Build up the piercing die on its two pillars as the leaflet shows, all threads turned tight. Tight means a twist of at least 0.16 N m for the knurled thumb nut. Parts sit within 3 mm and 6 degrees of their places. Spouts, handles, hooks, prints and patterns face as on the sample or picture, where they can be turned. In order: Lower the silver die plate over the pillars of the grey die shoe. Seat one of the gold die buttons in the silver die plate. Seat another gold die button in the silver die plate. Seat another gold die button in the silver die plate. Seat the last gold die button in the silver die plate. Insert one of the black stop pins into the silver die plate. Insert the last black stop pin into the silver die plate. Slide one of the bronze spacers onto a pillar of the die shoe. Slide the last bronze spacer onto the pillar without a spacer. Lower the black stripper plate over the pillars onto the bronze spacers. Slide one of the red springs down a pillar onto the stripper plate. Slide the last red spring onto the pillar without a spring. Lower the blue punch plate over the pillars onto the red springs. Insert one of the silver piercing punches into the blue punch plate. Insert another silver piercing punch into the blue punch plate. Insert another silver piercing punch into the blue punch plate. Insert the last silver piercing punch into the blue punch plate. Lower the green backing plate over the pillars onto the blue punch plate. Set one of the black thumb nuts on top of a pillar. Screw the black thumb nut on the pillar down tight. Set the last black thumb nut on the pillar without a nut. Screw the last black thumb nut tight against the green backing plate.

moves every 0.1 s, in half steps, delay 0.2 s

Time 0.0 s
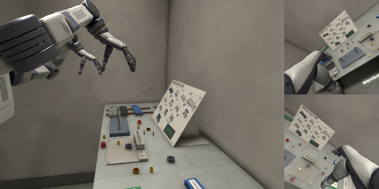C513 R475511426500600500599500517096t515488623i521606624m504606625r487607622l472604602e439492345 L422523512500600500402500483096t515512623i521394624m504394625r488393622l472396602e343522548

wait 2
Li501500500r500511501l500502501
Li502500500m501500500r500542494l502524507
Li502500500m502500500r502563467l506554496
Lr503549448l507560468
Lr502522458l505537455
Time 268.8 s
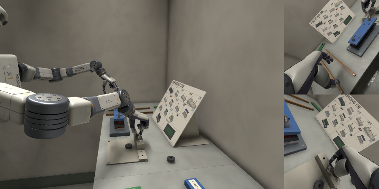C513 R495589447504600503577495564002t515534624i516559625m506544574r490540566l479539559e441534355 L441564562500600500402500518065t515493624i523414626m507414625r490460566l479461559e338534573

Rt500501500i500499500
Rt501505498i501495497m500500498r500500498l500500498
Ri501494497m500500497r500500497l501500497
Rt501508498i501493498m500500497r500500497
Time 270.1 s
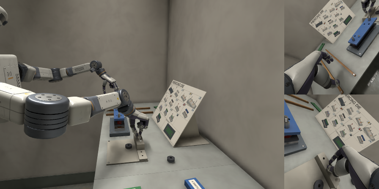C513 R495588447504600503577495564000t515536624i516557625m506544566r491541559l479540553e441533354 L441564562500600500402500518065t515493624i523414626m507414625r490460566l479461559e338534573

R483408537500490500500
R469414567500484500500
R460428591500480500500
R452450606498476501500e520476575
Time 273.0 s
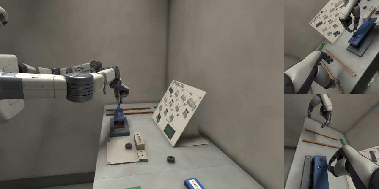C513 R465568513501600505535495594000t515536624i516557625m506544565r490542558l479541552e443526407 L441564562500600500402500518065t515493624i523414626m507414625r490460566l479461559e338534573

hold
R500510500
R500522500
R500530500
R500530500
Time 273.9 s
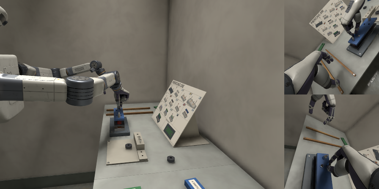C513 R465575513501600505535495594000t515536624i516557625m506544565r490542558l479541552e443530407 L441564562500600500402500518065t515493624i523414626m507414625r490460566l479461559e338534573

hold
hold
hold
Rt500505499i501495499
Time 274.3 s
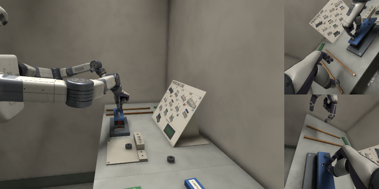C513 R465578513501600505535495594000t515536624i516557625m506544565r490542558l479541552e443531407 L441564562500600500402500518065t515493624i523414626m507414625r490460566l479461559e338534573

Rt500502500i500498500
Rt500499500i500501500
Rt500497500i499503500
Rt500496499i499504499
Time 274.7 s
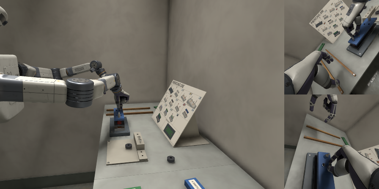C513 R465577513501600505535495594002t515535625i516559626m506544565r490542558l479541552e443531407 L441564562500600500402500518065t515493624i523414626m507414625r490460566l479461559e338534573

hold
Rt500498500i500503500m500499503r500500502l500500502
Rm500498504l500500503
Rm500500507r500499506l500499503
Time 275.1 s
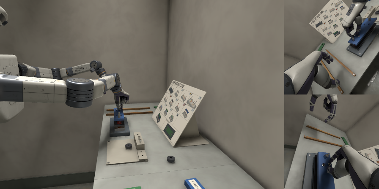C513 R465577513501600505535495594007t515531624i515562625m506544565r490542558l478541553e443531407 L441564562500600500402500518065t515493624i523414626m507414625r490460566l479461559e338534573

Rt500499500
Rr500499505l500500502
Rm500500502r500500502l500500502
Rm500500502r500500502
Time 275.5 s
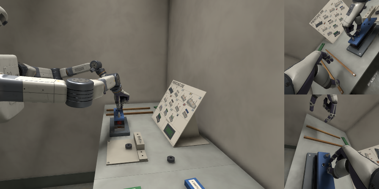C513 R465577513501600505535495594008t515530624i516563626m506544572r490540565l478540557e443531407 L441564562500600500402500518065t515493624i523414626m507414625r490460566l479461559e338534573

Rl501500502
R502490493t500499501i499502500
R506472481500502500500e508480485
R519464456500508500500t500499500l500499501e514470460
R532476424500516500500e518482431
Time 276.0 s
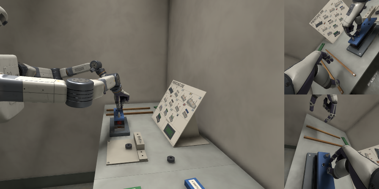C513 R466576512501600505535495593010t515529625i515564626m506544574r490540566l479540559e443530405 L441564563500600500402500518065t515493624i523414626m507414625r490460566l479461559e338534573

R545492397500520500500e517492404
R549500385500522500500
R549500385498522501500
R546502388498524501500
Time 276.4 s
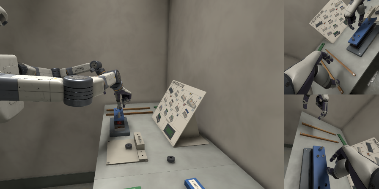C513 R472572498502600505544495590011t515529624i515565626m506544574r490540566l478539560e446527390 L441564562500600500402500518065t515493624i523414626m507414625r490460566l479461559e338534573

R547500390500524500500
R548502388500522500500e492498410
R550504387500522500500e488492411
R550510387498524501500
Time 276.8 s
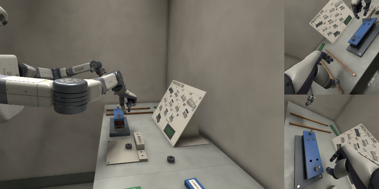C513 R482573474503600504559495581011t515529624i515565626m506544574r490540566l478539560e446527372 L441564562500600499402500518065t515493624i523414626m507414625r490460566l479461559e338534573

R547518390498524501500
R545530393498522501500
R541538400500520500500
R537540414500518500500
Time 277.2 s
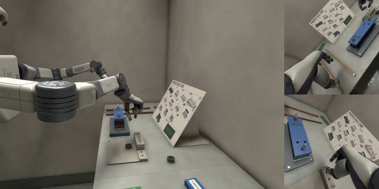C513 R490575456503600503569495572011t515529624i515565626m506544574r490540566l478539560e442528357 L441564562500600500402500518065t515493624i523414626m507414625r490460566l479461559e338534573

R526538439500514500500
R516534465
R504526486e496504493
R501514497500500500500
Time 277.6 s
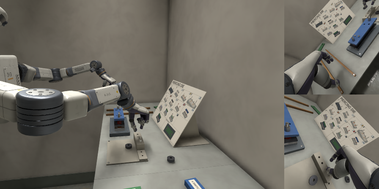C513 R496582441504600503576495564011t515529624i515565626m506544574r490540566l478539560e439531349 L441564562500600500402500518065t515493624i523414626m507414625r490460566l479461559e338534573

hold
hold
hold
R500506500
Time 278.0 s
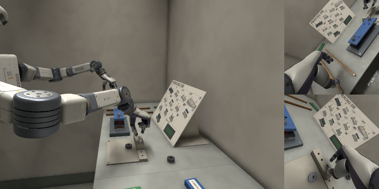C513 R496585440504600503577495564011t515529624i515565626m506544574r490540566l478539560e439531349 L441564562500600500402500518065t515493624i523414626m507414625r490460566l479461559e338534573

R500514500
R500522500
R500524500t500505500i500495500
R500518500t501505499i501495499r500500499
R500512500t500504500i500496500r500499500
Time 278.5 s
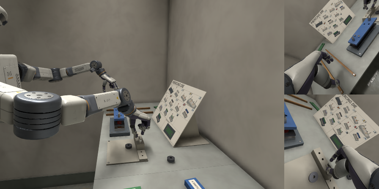C513 R496587440504600503577495564010t515529624i515565626m506544574r490540566l478539560e439532349 L441564562500600500402500518065t515493624i523414626m507414625r490460566l479461559e338534573

Rt501503499i501496499r500500499
Rt500500501i500500501r500500501
Ri500501500r500501500
Rt499503500i500496500
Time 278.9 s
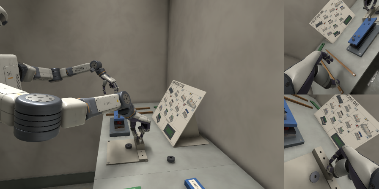C513 R496589440504600503577495564003t515534624i516559625m506544574r490540566l478539560e439533349 L441564562500600500402500518065t515493624i523414626m507414625r490460566l479461559e338534573

Rt500505500i501494500
Rt500506500
Rt501504499i501497499
Rt501508497i501493497m500500497r500500497l501501498
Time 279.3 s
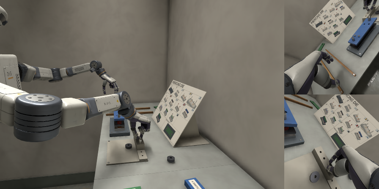C513 R496589440504600503577495564001t515535625i516558626m506544574r490541566l478539560e439533349 L441564562500600500402500518065t515493624i523414626m507414625r490460566l479461559e338534573

Rt501507497
Rt501509497i501490497m500500497r500500497l501500497
Rm500500497r500500497l500500498
hold
